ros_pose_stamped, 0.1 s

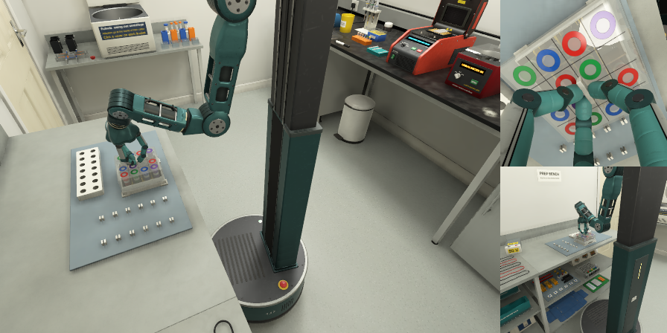R 422 -20 93, -7 -1 -100, -63 78 4, 5, tips 0 -10 150, 12 7 152, -7 4 150. Base. Camera 238 793 705, -19 -73 -65, -97 25 0
pose: {position: {x: 0.4217, y: -0.0201, z: 0.0929}, orientation: {x: 0.334, y: -0.942, z: -0.006, w: 0.036}}
gripper: {position: 0.0046}
thumb: {thumb_x: 0.0000, thumb_y: -0.0095, thumb_z: 0.1497}
index: {index_x: 0.0123, index_y: 0.0071, index_z: 0.1525}
middle: {middle_x: -0.0070, middle_y: 0.0040, middle_z: 0.1505}
base: {forward: 0.0000, left: 0.0000, turn_left: 0.000}

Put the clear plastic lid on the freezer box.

pose: {position: {x: 0.4219, y: -0.0201, z: 0.0939}, orientation: {x: 0.334, y: -0.942, z: -0.006, w: 0.035}}
gripper: {position: 0.0396}
thumb: {thumb_x: 0.0000, thumb_y: -0.0288, thumb_z: 0.1525}
index: {index_x: 0.0260, index_y: 0.0147, index_z: 0.1524}
middle: {middle_x: -0.0258, middle_y: 0.0147, middle_z: 0.1525}
